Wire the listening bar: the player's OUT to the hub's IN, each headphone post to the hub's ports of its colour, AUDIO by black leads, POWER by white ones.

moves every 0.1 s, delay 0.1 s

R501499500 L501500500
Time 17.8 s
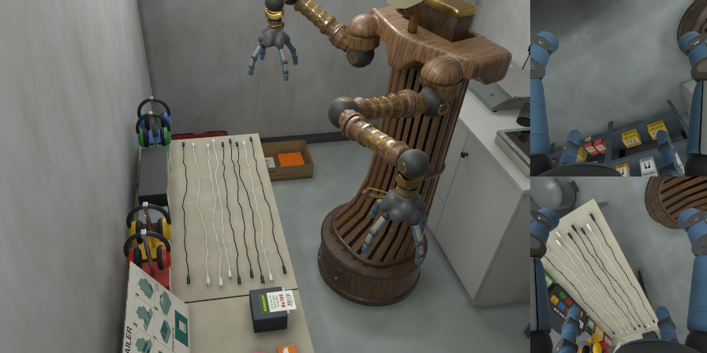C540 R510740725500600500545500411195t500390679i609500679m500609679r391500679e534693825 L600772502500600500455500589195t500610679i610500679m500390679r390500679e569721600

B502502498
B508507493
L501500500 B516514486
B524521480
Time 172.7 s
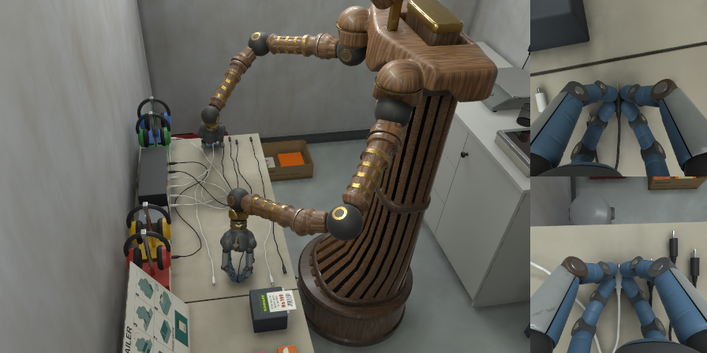C540 R438843728494587549578535447013t500484677i516500677m502517678r483498677e497731766 L476844520499587450427465441015t500517677i515500677m502482677r483502678e560752498

R513489490500518500500 L490489508500518500500
R515494487501518500500e495506488 L485494511500518500500
R515497486501518500500e494507486 L483496513500519500500
R514498485500518500500 L484497513500519500500
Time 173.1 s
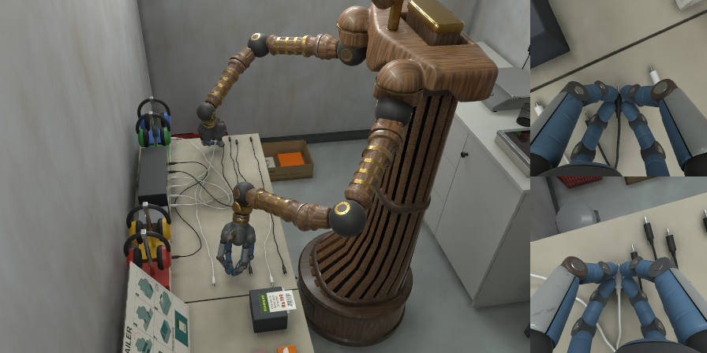C540 R443837724508587549560535428014t500484677i516500677m502517678r482498677e496732764 L471838524484586452414465464016t500517677i515500677m502482677r483501678e560746496

R515499484500518500500 L486498514501518500500
R514500483500517500500 L488498515501518501500
R512501483500517499500 L489499516500518501500
R510501482500518499500 L489501517500518500500
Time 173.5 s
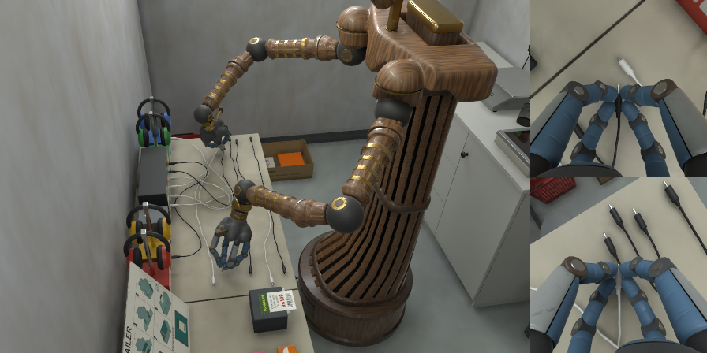C540 R448837717519587546541536416014t500484677i516500677m502517678r482498677e495737760 L465837530474587458407465486016t500517677i515500677m502482677r483501678e559741495

R509502482500518500500e497510487 L490502517501519500500
R510502482500517500500 L491502517501519501500
R510502482499517500500 L491502518500518501500
R512504484499518500500 L490503516500518500500
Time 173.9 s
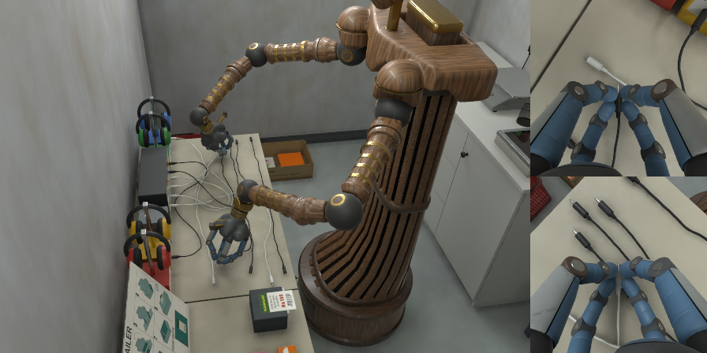C540 R453838708532586539514536408014t500484677i516500677m502518678r482498677e494741756 L459838538461587468408465516016t500517677i515500677m502482677r483501678e558738495

R514505488500518500500 L487504513501518500500
R516505496500517500500 L485504506501518500500
R517504506499517500500e509508514 L484503498500519500500
R514504510499513500500 L487503494500514501500
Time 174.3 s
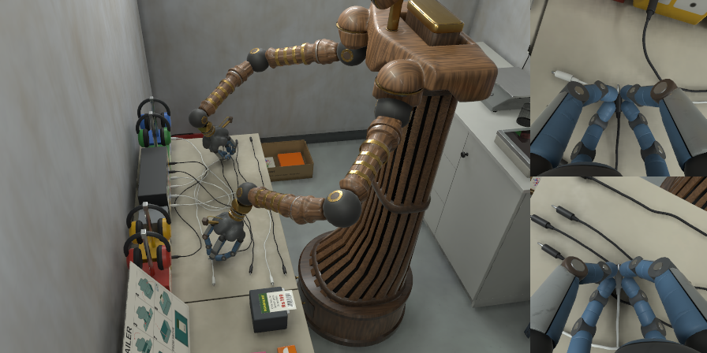C540 R459840702541587529489536407014t500484677i516500677m502518678r482498677e496747757 L453841544455587480415465540016t500517677i515500677m502482677r483501678e556735495

R509505507 L493503496501506501500
R505504503 L498504498
hold
hold
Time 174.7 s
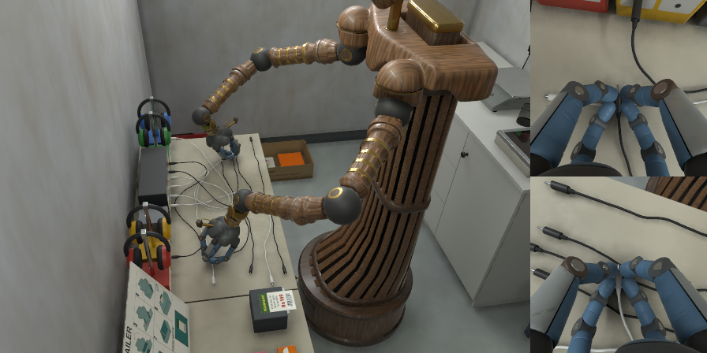C540 R463842704544587523478535409014t500484677i516500677m502518678r482499677e499749762 L448842542452587486422465551016t500517677i515500677m502482677r483501678e556733495

hold
hold
hold
R501500501 L500499501
R500500502
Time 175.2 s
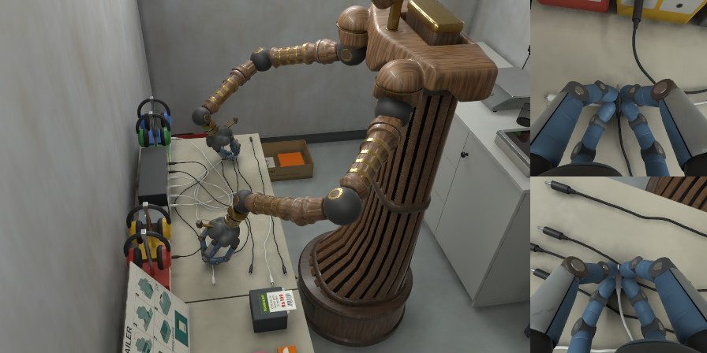C540 R463842704544587523479535409014t500484677i516500677m502518678r482499677e499749762 L448842542452587486422464551016t500517677i515500677m502482677r483501678e556733495

L501499501
hold
hold
L501499501
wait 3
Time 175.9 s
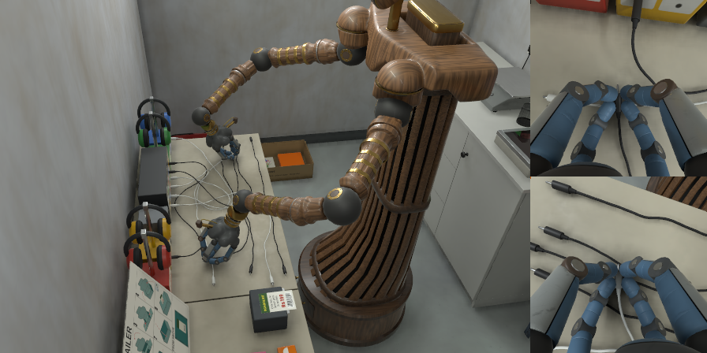C540 R463842705544587523479535409014t500484677i516500677m502518678r482499677e499749762 L448842543452587486421464551016t500517677i515500677m502482677r483501678e556733495

R502500501 L501499500
Rt500497501i503500500m498501500r499501500 L500500500t500503501i503500501m498499500r499499500
R502500501t500492501i508500501m498506501r494501501 Lt500507502i508500502m498494501r494499501
R502499501t500490501i510500502m498508501r492501501 L500498500t500509501i511500502m499492501r491499501
R501497501501501499500t500492501m499508501r493501501 L500496500499500501500
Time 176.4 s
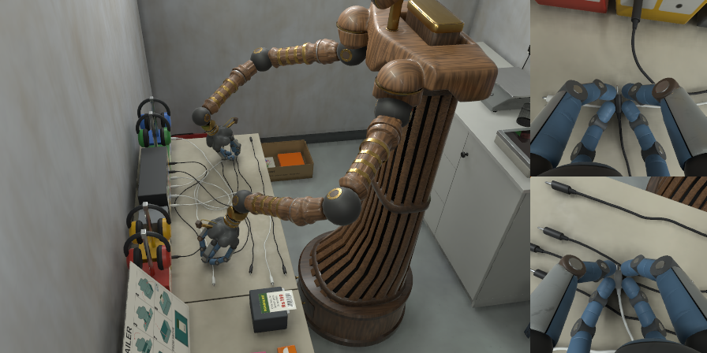C540 R463843705544587523479535409022t500479678i520500677m500521678r479499678e500749762 L448843542452587486421464551023t500522679i519500678m500479678r480501678e555734495

R499496500502501497500 L502495501499500503500m500496501
R493496496504501493500m500502500e483493471 L511496504498500508500
R487496492506501489500e475489452 L519496507496500512500
R487497491507502487500e477491445 L518499506496500514500
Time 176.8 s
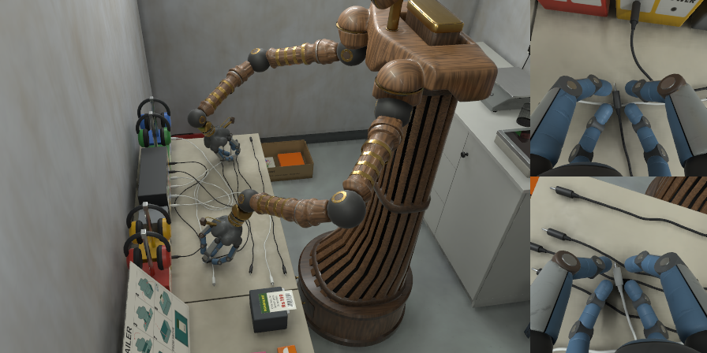C540 R462842705549583525480539410034t500473679i526500679m500527679r474500679e496747757 L449841543447583485424461551033t500526678i526500679m500474679r474500679e559736494

R491500494506502488500e483497448 L511501505496500513500
R496501497e490501467 L506501503497500509500
R499500500501500499500
hold
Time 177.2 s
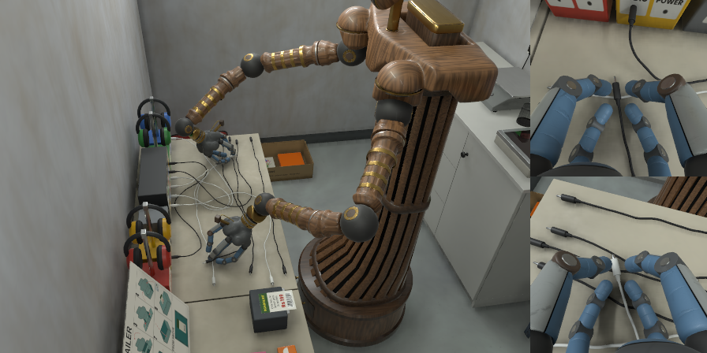C540 R458841701563572530485549414033t500473679i526500679m500526679r474500679e489745739 L454841544433572481431451554034t500526678i526500679m500473679r474500679e569746492

R502499502500500500500
hold
R502500500500499500500t500503500i497500500m500498500r503500500 L500500501500499500500t500498501i497500500m500503500r503500500
R506502502500492500500t500505500i495500500m500495500r505500500 L496502500500493500500t500496501i495500500m500505500r505500500
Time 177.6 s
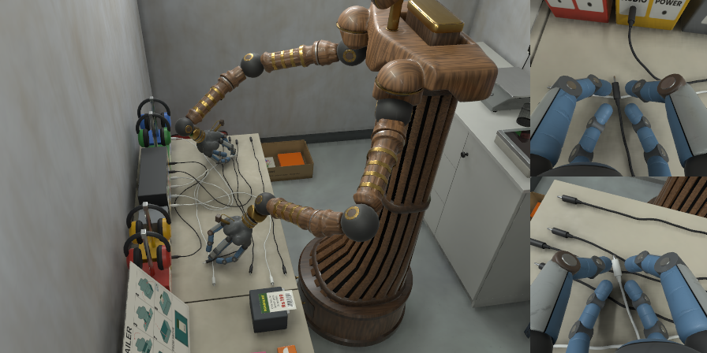C540 R458841702563572530485549414033t500473679i526500679m500526679r474500679e489745739 L454841544433572480431451553033t500526678i526500679m500473679r474500679e569747492

R509504503500485500500t500505500i495500500r505500500 L493504500500487500500t500495500m500505500r505500500
R506506503500486500500t500505500i494500500m500495500r505500500 L496506500500490500500t500494500i495500500m500506500r506500500
R502507501500489500500t500505500i494500500m500495500r505500500 L500506502t500494500i495500500m500506500r506500500
R500505500t500505500i494500500m500495500r505500500 L502504501t500495500i495500500m500506500r506500500
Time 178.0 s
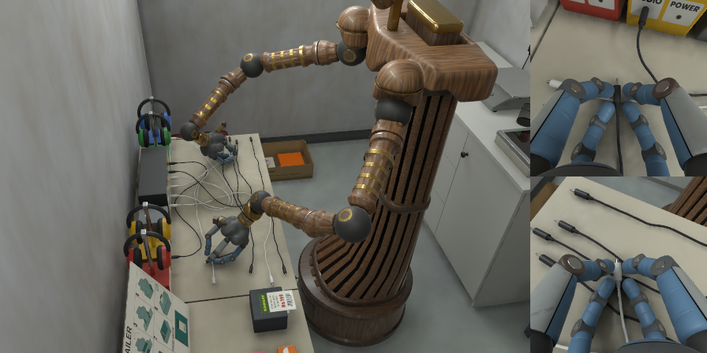C540 R460843703557572541501549413022t500480679i520500679m500521679r479500679e489745739 L452843544436572472425451544021t500520679i521500679m500480679r480501679e566752495

R500503499t500505500i494500499m500495500r505501500 L503503501t500494500i494500500m499505500r506499500
Rt500505500i494500499m500496500r505501500 L503503501t500494500i494500500m499505500r505499500
R500502500t500501499i498500499m499500500r501501499 L502503502t500499499i498500499m499501499r502498499
R500502500t500504498i494500497m499495497r506502497 Lt500496498i493500497m498507497r507498497
